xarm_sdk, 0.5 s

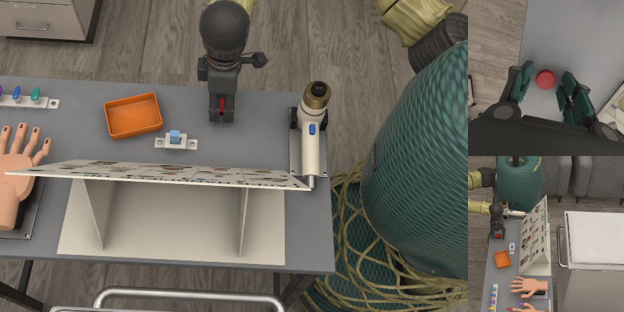R 542 -59 22, 0 0 -100, -7 100 0, 54. Camera 489 485 844, 2 -46 -89, -99 -11 4
arm.set_servo_cartesian([541.8, -59.5, 21.9, 179.7, 0.1, -175.9])
arm.set_gripper_position(411)

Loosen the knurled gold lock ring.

arm.set_servo_cartesian([539.9, -59.8, 46.9, 179.7, 0.1, -184.1])
arm.set_gripper_position(502)
